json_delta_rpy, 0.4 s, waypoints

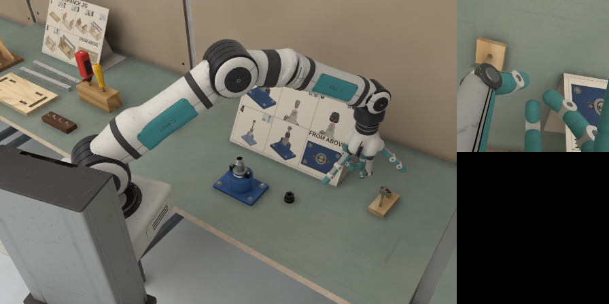R 512 -506 954, 0 0 -100, 85 53 0, 23, tips 0 -19 146, 113 -37 129, 12 16 146, -11 16 146, -112 -37 129. Base. Camera -517 -570 1864, 70 32 -64, 38 -92 -5

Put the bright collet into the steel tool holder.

{"arm": {"position": {"x": -0.6, "y": -6.0, "z": -3.1}, "rotation": {"roll": 0.4, "pitch": 0.0, "yaw": 0.0}, "grip": 0.14, "thumb": {"thumb_x": 0.0, "thumb_y": -0.2, "thumb_z": 0.0}, "index": {"index_x": 0.0, "index_y": -0.5, "index_z": -0.1}, "middle": {"middle_x": -0.5, "middle_y": 0.4, "middle_z": 0.1}, "ring": {"ring_x": 0.1, "ring_y": 0.7, "ring_z": 0.4}, "little": {"little_x": -0.1, "little_y": 0.0, "little_z": -0.1}}, "base": {"forward": -13.5, "left": -66.9, "turn_left": 0.0}}
